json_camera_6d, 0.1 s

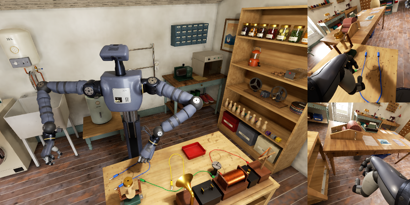R -614 373 991, 38 84 38, -24 49 -84, 14, tips 17 26 106, 18 67 108, 6 44 74, -10 40 66, -21 39 60. L -81 373 1026, -29 74 60, 41 -47 78, 14, tips 17 -26 106, 17 -68 108, 7 -44 74, -10 -40 66, -21 -40 59. Base. Camera 1798, -4 -86 -50
{"right": {"position": [-0.614, 0.373, 0.991], "rotation": [0.891, -0.227, -0.392, -0.243, 0.491, -0.836], "gripper": 0.014, "thumb": [0.017, 0.026, 0.106], "index": [0.018, 0.067, 0.108], "middle": [0.006, 0.044, 0.074], "ring": [-0.010, 0.040, 0.066], "little": [-0.021, 0.039, 0.060]}, "left": {"position": [-0.081, 0.373, 1.026], "rotation": [-0.865, -0.473, 0.165, 0.408, -0.474, 0.780], "gripper": 0.014, "thumb": [0.017, -0.026, 0.106], "index": [0.017, -0.068, 0.108], "middle": [0.007, -0.044, 0.074], "ring": [-0.010, -0.040, 0.066], "little": [-0.021, -0.040, 0.059]}, "base": [0.000, 0.000, 0.000]}

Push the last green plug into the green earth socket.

{"right": {"position": [-0.614, 0.374, 0.991], "rotation": [0.891, -0.227, -0.392, -0.243, 0.492, -0.836], "gripper": 0.014, "thumb": [0.017, 0.026, 0.106], "index": [0.018, 0.068, 0.107], "middle": [0.006, 0.044, 0.074], "ring": [-0.010, 0.041, 0.067], "little": [-0.021, 0.039, 0.060]}, "left": {"position": [-0.069, 0.414, 1.003], "rotation": [-0.866, -0.472, 0.165, 0.407, -0.473, 0.781], "gripper": 0.014, "thumb": [0.017, -0.027, 0.106], "index": [0.017, -0.067, 0.108], "middle": [0.007, -0.044, 0.074], "ring": [-0.010, -0.040, 0.066], "little": [-0.022, -0.040, 0.059]}, "base": [0.000, 0.000, 0.000]}
